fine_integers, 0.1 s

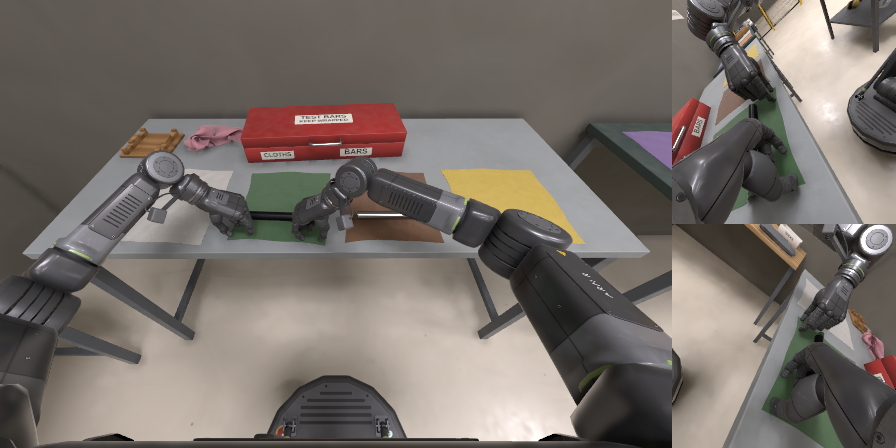R 470 65 875, 0 0 -100, 7 100 0, 19, tips 15 23 125, 15 71 126, 6 43 75, -10 40 67, -21 39 60. L 485 255 875, 0 0 -100, -4 100 0, 19, tips 15 -23 124, 15 -71 125, 6 -43 74, -10 -40 66, -22 -39 59. Base. Head 0 49. Camera 84 2 1396, 64 0 -77, 0 -100 0
47018,6536,87527,-1104,-31389,-74,1920,1508,2304,12478,1489,7107,12563,629,4340,7475,-996,4020,6658,-2138,3935,5995,48496,25520,87470,588,-31410,25,1925,1474,-2289,12411,1478,-7095,12510,635,-4334,7440,-981,-4007,6579,-2166,-3906,5941,0,0,0,2,8490

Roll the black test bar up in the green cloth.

46999,6523,87302,-1105,-31380,-49,310,1608,3604,12178,1689,5707,12263,630,4340,7175,-996,4020,6358,-2138,3935,5795,48486,25407,87338,587,-31396,-21,411,1574,-3589,12211,1678,-5894,12310,635,-4334,7140,-981,-4007,6379,-2066,-3905,5741,-8,-8,1,4,8486
